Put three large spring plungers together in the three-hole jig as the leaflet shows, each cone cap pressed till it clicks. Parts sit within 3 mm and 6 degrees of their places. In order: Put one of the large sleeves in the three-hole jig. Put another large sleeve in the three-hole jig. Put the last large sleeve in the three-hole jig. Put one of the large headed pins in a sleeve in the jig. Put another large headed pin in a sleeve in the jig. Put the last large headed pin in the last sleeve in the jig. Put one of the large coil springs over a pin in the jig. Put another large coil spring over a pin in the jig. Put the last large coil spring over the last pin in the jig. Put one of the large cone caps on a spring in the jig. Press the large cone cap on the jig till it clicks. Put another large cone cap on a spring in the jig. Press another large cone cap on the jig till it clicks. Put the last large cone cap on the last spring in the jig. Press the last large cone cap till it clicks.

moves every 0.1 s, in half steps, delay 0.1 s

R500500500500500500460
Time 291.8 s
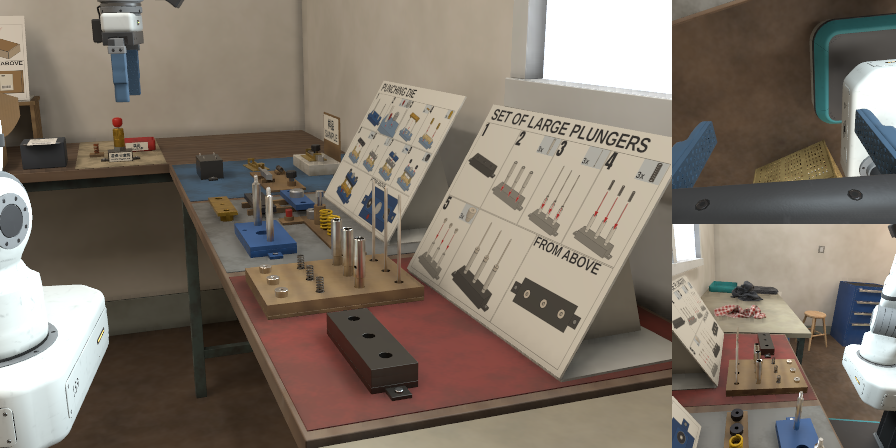C515 R415528558500600500512500401110e392453469

R514506492500498500460
R539516480500496500460
R566528466500496500460
R585536455500494500460
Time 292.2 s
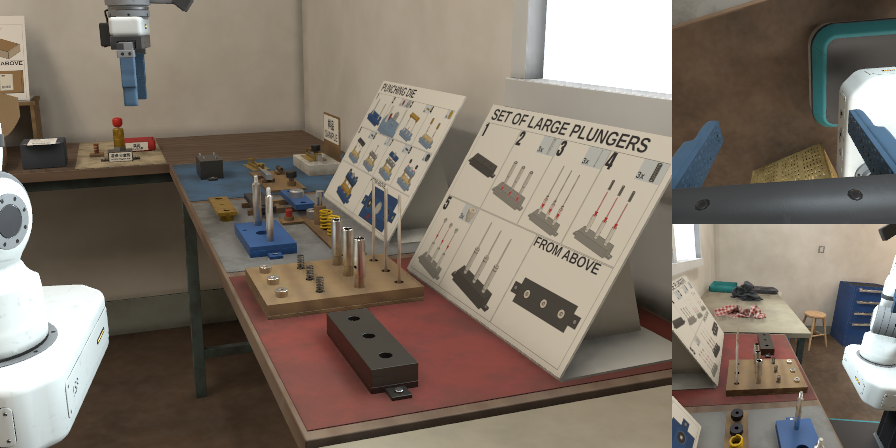C515 R420530556500600500514500401095e392453469

R596540449500492500460
R600542447500492500460
R600542447499492497468
R600542447499492497500
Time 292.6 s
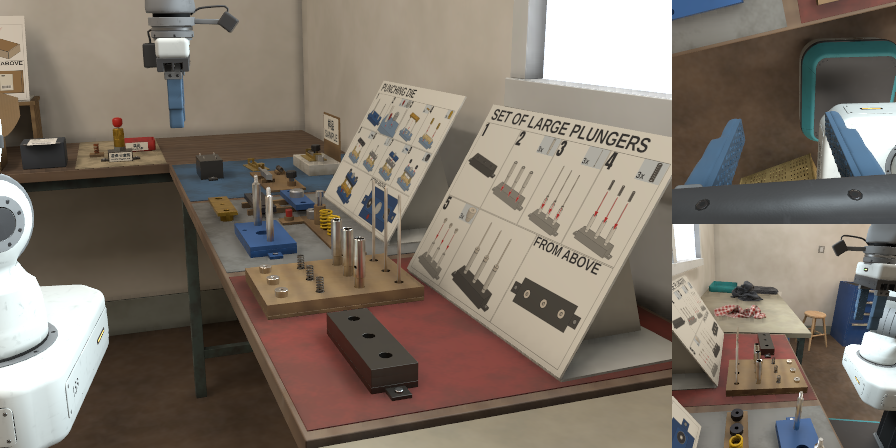C515 R439539546499600501518501402059e393453469

R600542447499492497500
R600542447498492499500
R600542447498492499500
R601542448499492497500
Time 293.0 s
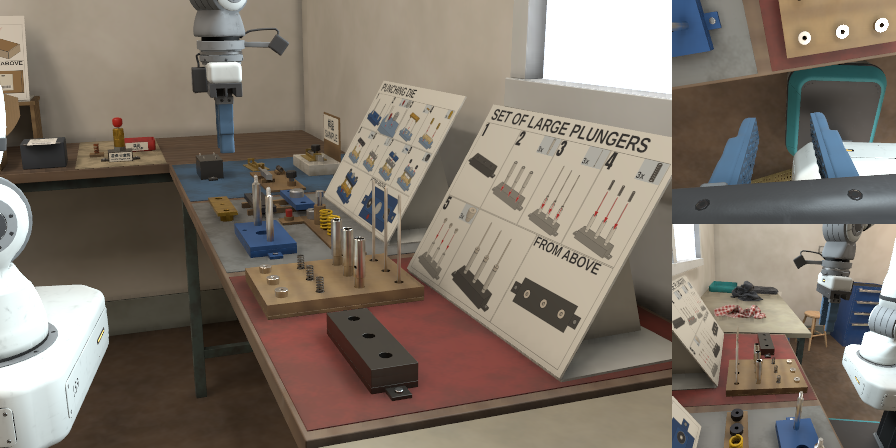C515 R459547535499600500524500403041e398454472

R601544448499492497500
R600544447
R601542448
R601542448
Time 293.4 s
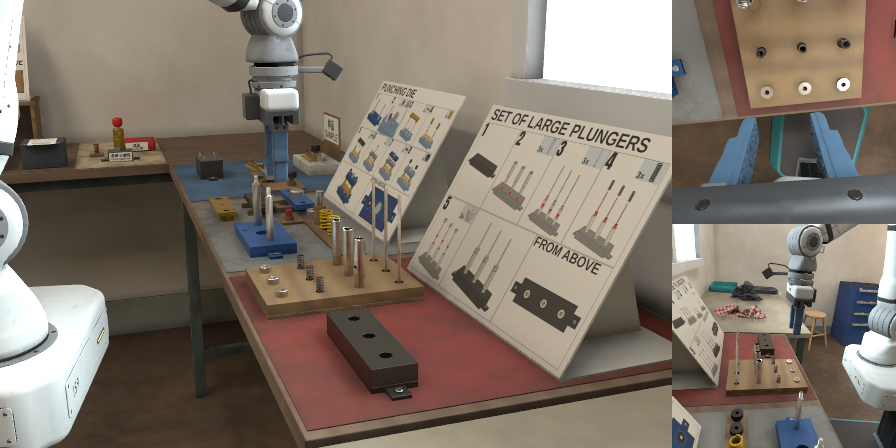C515 R480556524500600500528500404041e408455477

R601542448
R599542449
R588538454500498500500
R570530464
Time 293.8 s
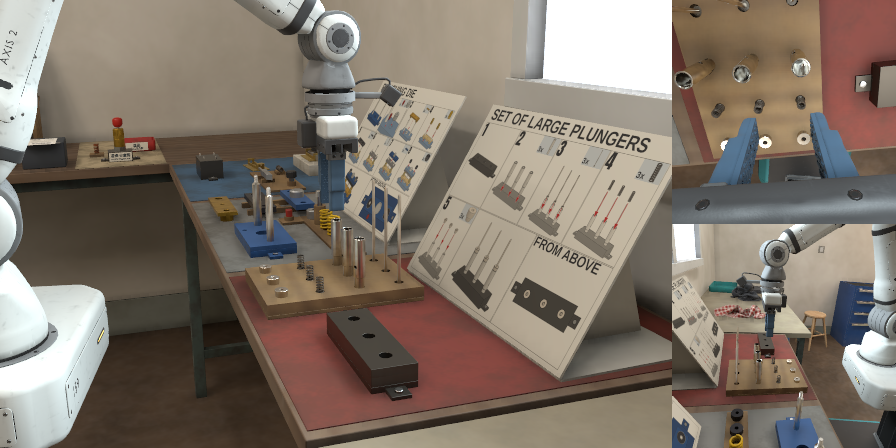C515 R500564513500600500528500404041e423460480

R544520478
R520508491499500497500
hold
R500498500
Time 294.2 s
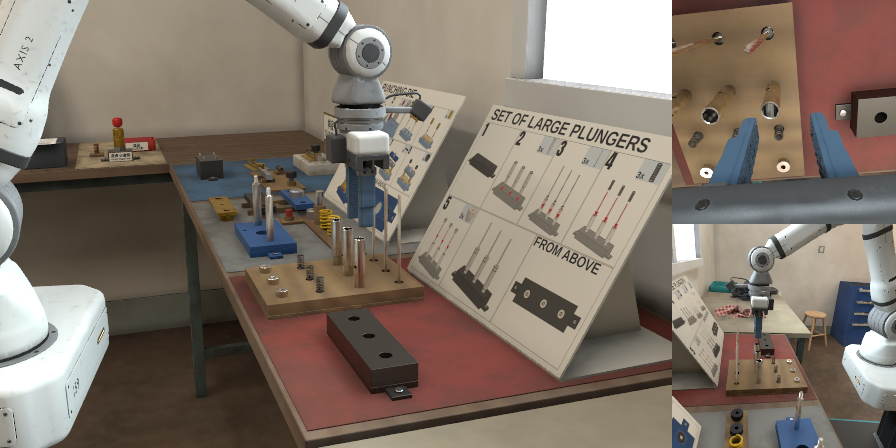C515 R508568509500600500529500404041e432463480

hold
R500510507
R498528518
R497546519
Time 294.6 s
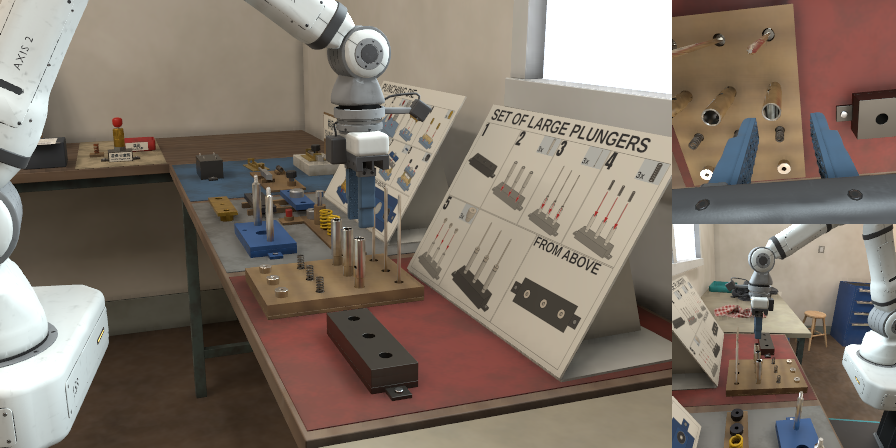C515 R508569510500600500529500404041e432463480

R499554513
R500550504
R499540502
R500522500
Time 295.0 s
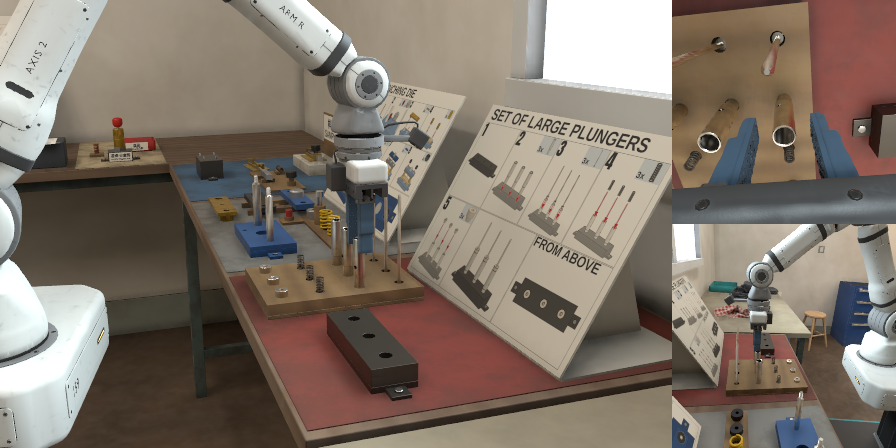C515 R507579512500600500529500404041e437466483

R498508499
hold
R500500500500500500460
hold
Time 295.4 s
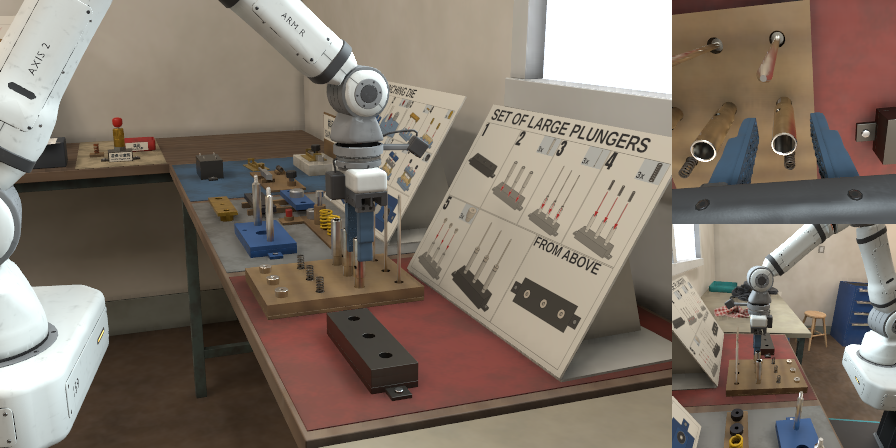C515 R507581512500600500529500404041e438467484

hold
R500498500
hold
hold
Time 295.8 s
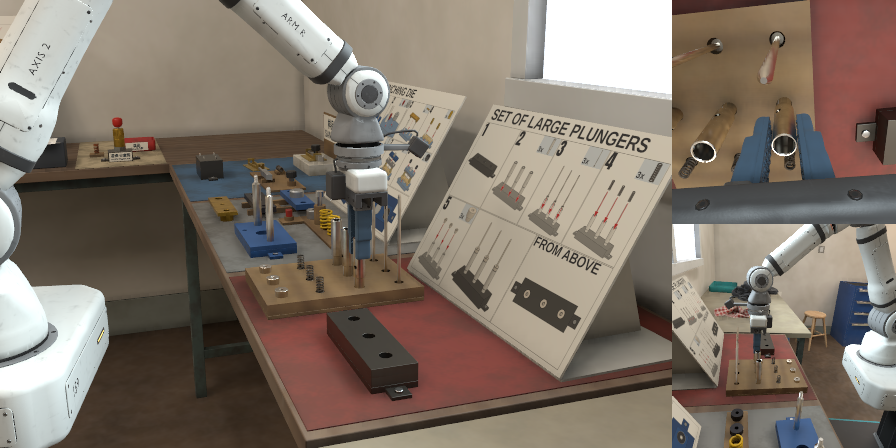C515 R507581512500600500529500404018e438467484

hold
hold
R500472500
R500444493
R503432462
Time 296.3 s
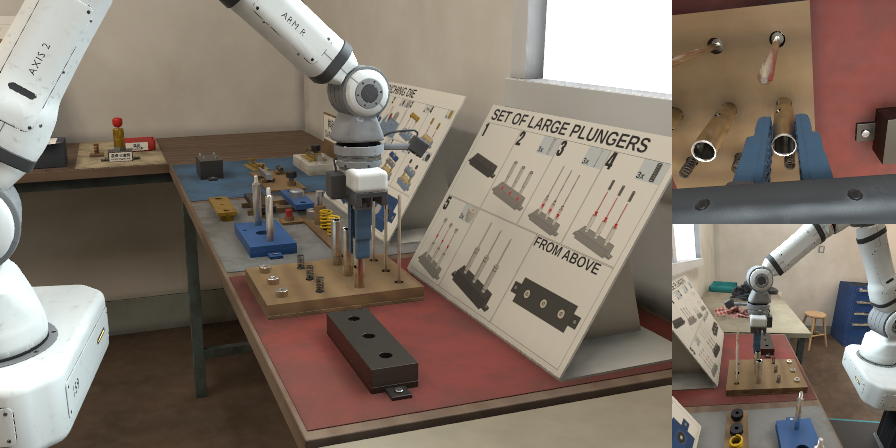C515 R507580513500600500529500404017e437466484

R507444426
R509466399
R509486389
R511498386
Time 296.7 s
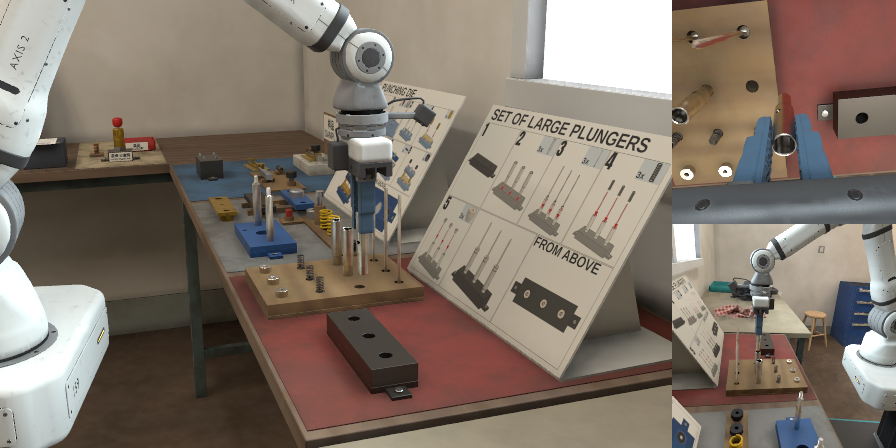C515 R508569500500600501529501404017e431462477

R512500384
R512500384
R510498383
R512500384
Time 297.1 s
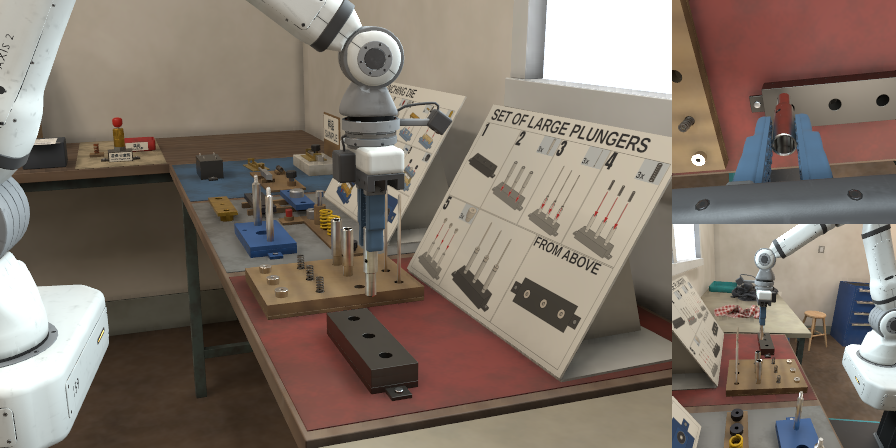C515 R511568476500600501529501404017e431461468

R512500387498498499500
R509500407
R506500431
R503500462
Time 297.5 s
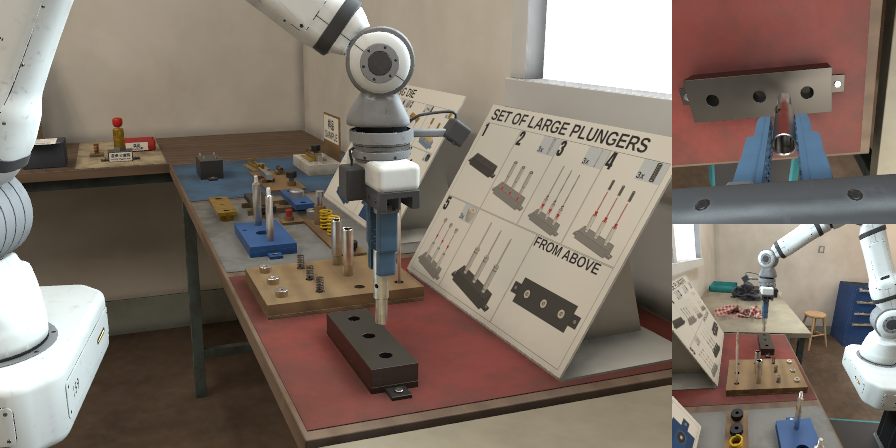C515 R513568454500600501530501405017e432462461

hold
R500498500
hold
hold
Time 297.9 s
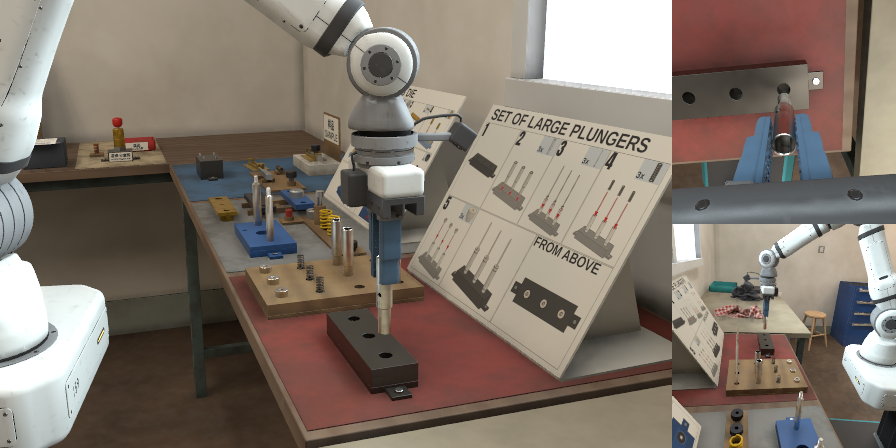C515 R513569449501600500530500405017e433463459

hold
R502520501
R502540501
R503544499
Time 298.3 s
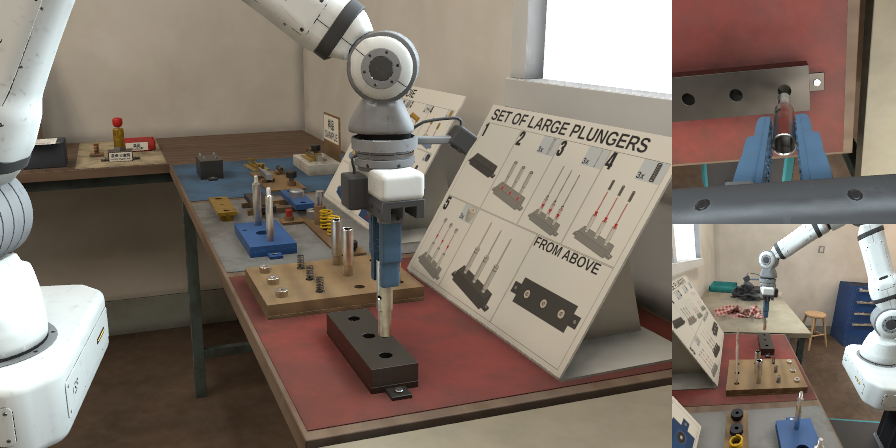C515 R513572449500600500530500405017e435463459

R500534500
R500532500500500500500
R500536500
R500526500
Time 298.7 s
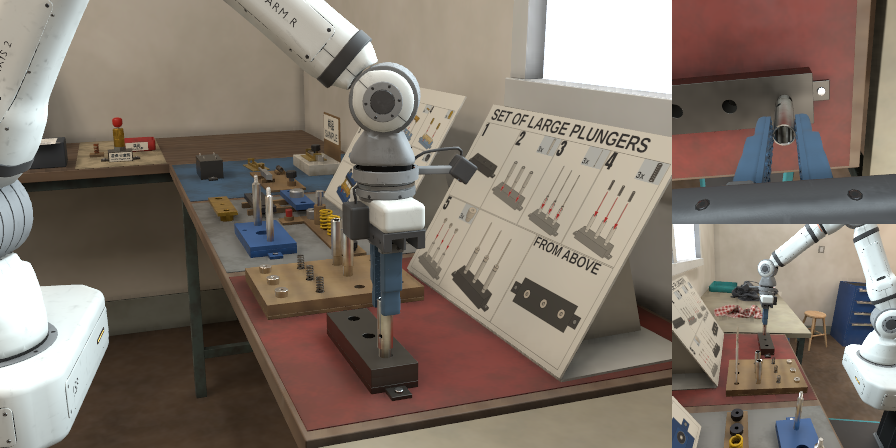C515 R514579449500600500530500405017e438465459

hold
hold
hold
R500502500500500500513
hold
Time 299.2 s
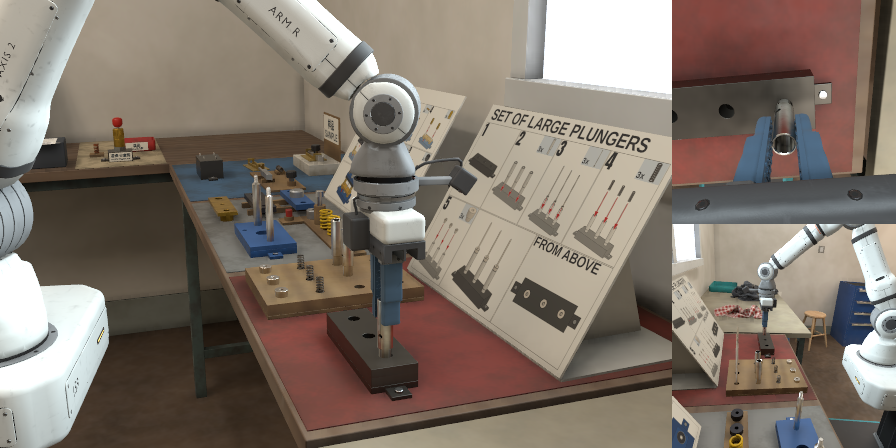C515 R513581449500600500530500405017e439466459

hold
hold
R500494500
R500470500
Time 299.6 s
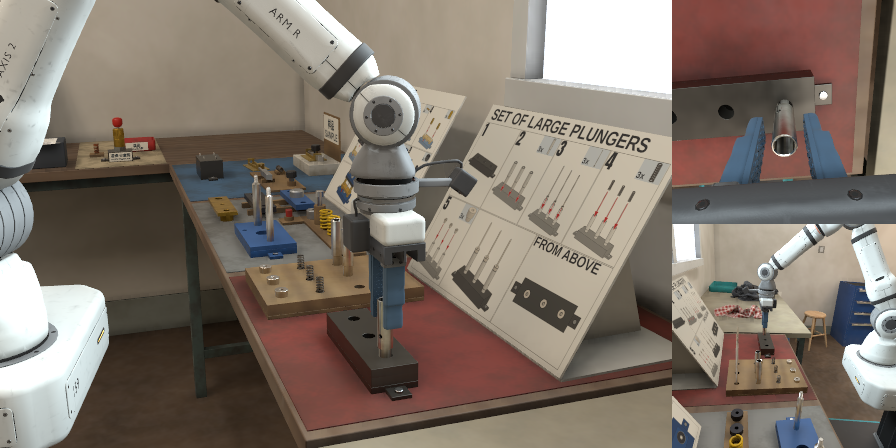C515 R513581449500600500530500405030e440466459

R498444506
R495436535
R488448571
R486472600
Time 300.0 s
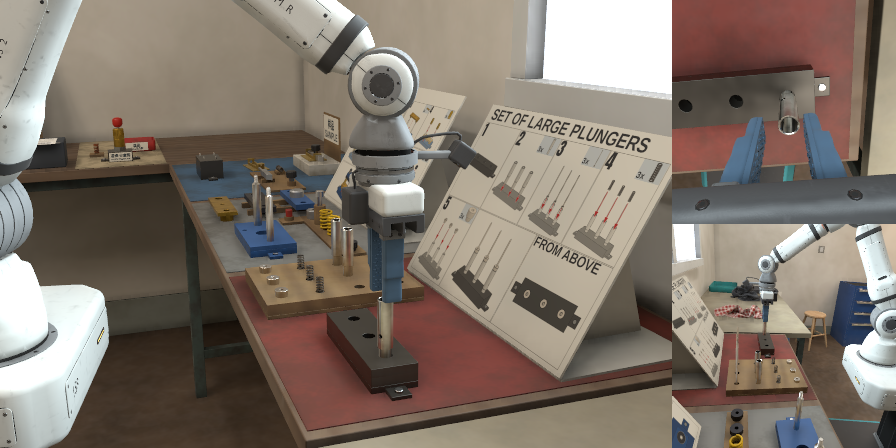C515 R513572452501600500530500405030e435463460

R483492612
R484506618
R483506620502500501500
R483504620
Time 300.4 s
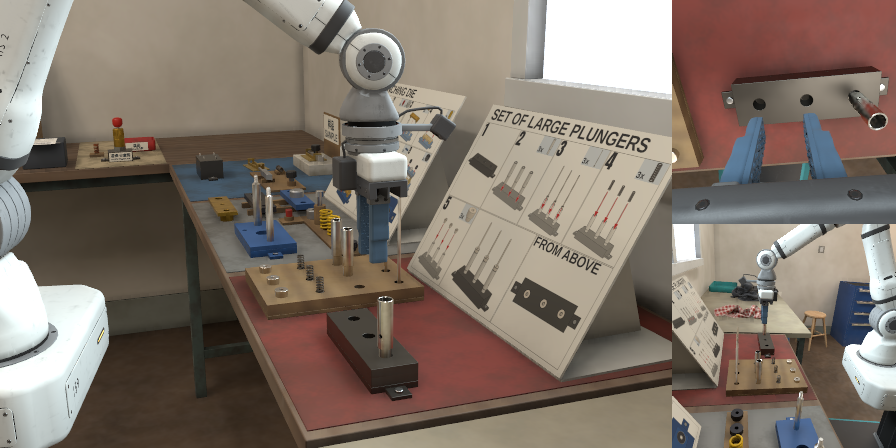C515 R510569474500600499530499405030e431461468

R482504619
R483506620
R483506620
R484506618
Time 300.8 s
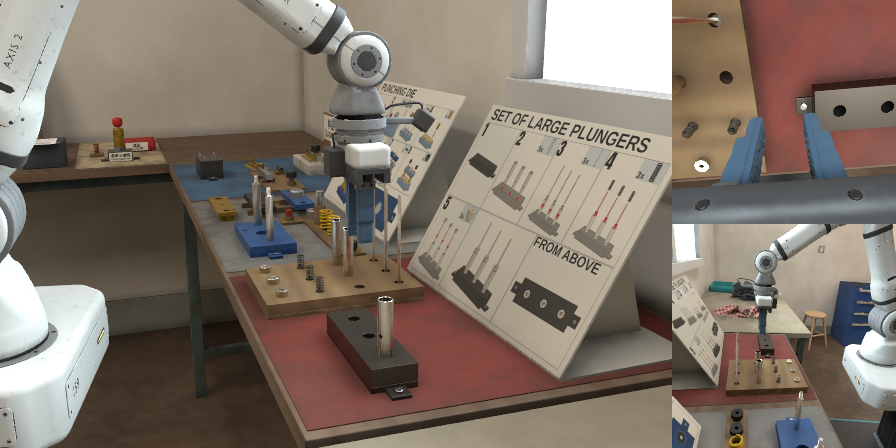C515 R507570498500600500530500405030e431462476

R485506614
R487504596
R490504572
R494500539
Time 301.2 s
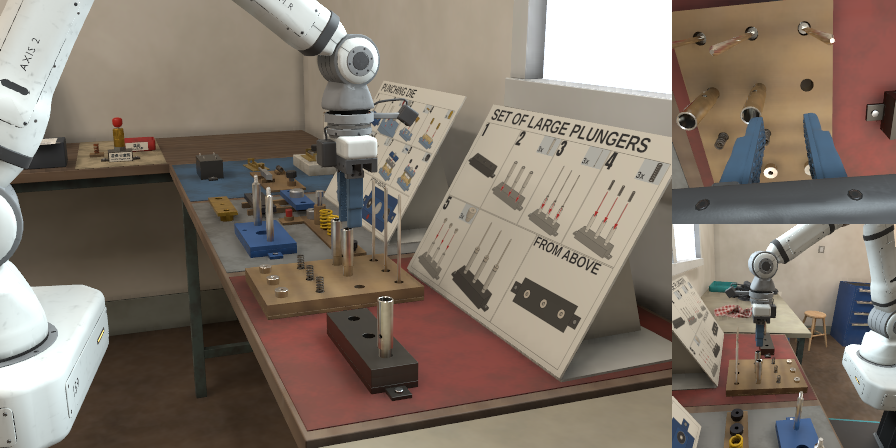C515 R504571521500600500530500405030e432464485

R498500515
hold
hold
R501524498
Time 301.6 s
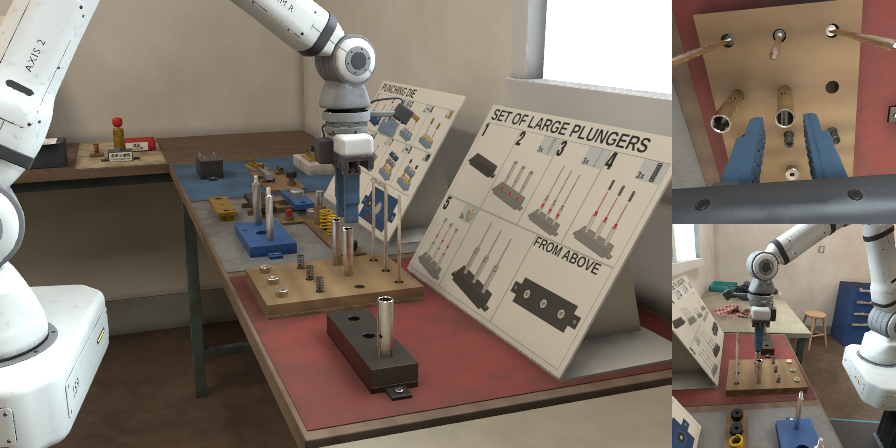C515 R503571526500600500530500405030e433465487

R501546498
R500554500
R500540500
R498520499
